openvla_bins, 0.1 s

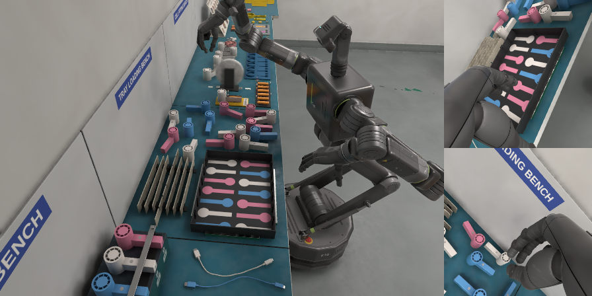R -56 -414 1298, 0 77 64, -99 10 -13, 6, tips 15 36 125, 24 58 126, 6 57 125, -10 40 66, -21 39 60. L 323 85 1000, 0 77 64, 74 43 -51, 96, tips 15 12 123, 21 -106 124, 4 -106 125, -13 -107 122, -28 -104 102. Base. Camera 1736, 0 -77 -64

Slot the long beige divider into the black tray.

128 129 127 128 128 128 17 128 128 128 128 128 128 128 128 128 128 128 128 128 128 128 128 129 128 128 128 128 255 128 128 128 128 128 128 128 128 128 128 128 128 128 128 128 134 144 130
